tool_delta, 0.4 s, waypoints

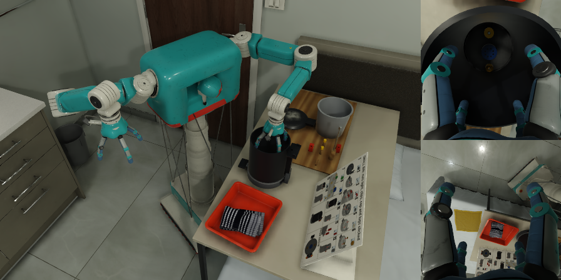R -326 789 788, 0 100 0, 81 0 59, 126, tips 0 -73 123, 72 0 123, 0 72 123, -72 0 123. L 226 1030 1038, -4 100 4, -94 -3 -33, 123, tips 0 69 123, 68 0 124, 0 -68 124, -68 0 124. Base. Camera 1239, -2 70 72, 100 3 0

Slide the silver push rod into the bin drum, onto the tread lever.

R500500500i500500500r500500500 L498501451500500500501t500500500i501500500m500499500r499500500 B500500500
